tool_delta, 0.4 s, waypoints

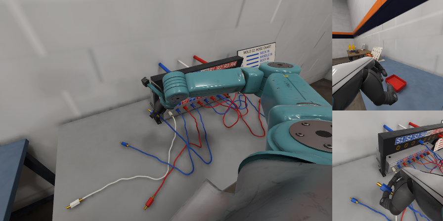R -49 407 415, -55 83 -8, 41 35 84, 3, tips 19 36 105, 18 62 107, 6 45 62. L -588 386 -139, -29 71 65, 96 25 15, 17, tips 17 -25 106, 17 -70 107, 6 -44 74. Base. Head -42 42. Camera 1449, 0 67 74, 100 0 0

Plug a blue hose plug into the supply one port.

R481580405504506556497t501508496i502491495m500500500 L500500500500500500499t500500500i500500500m500500500 E501500
